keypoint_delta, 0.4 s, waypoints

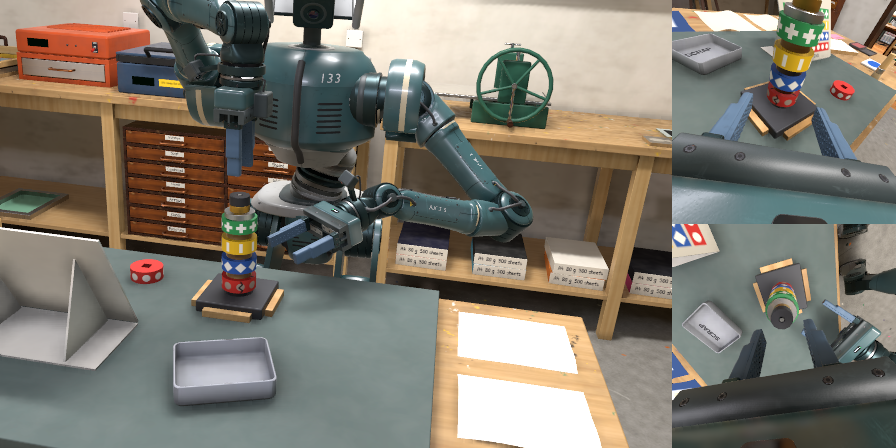R -130 287 1000, 0 100 0, 19 0 98, 46. L -55 445 1049, -78 26 -57, -59 1 81, 72. Base. Camera 546, 2 35 94, 100 -6 0

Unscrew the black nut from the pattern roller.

R502527497476500516524501485 L500500500 B500500500
